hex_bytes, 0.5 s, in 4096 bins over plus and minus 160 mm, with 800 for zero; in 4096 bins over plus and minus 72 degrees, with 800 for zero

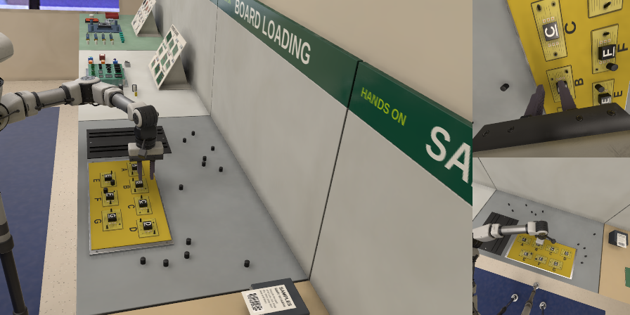R -242 813 1294, 0 100 0, -96 -1 -29, 28. Base. Camera 1729, 4 48 88, 100 -9 0

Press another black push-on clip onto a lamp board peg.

80531B88B800800800BFB800800800
